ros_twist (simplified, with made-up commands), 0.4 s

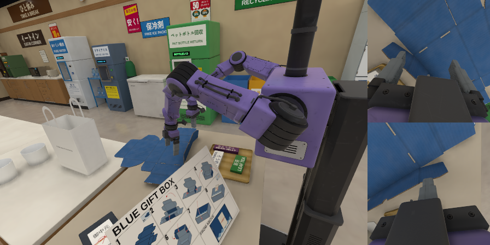R 577 -211 120, 0 0 -100, -8 -100 0, 0. L 563 74 118, 9 6 -99, 87 -49 5, 94. Base. Camera 59 687 637, 50 -75 -43, -85 -52 -9

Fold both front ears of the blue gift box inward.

right_twist: {linear: {x: 0.003, y: -0.035, z: -0.004}, angular: {x: 0.00, y: 0.00, z: -1.50}}
right_gripper: {position: 0.000}
left_twist: {linear: {x: -0.097, y: 0.048, z: -0.002}, angular: {x: -0.12, y: 0.06, z: 1.09}}
left_gripper: {position: 0.094}
cmd_vel: {linear: {x: 0.000, y: 0.000}, angular: {z: 0.000}}
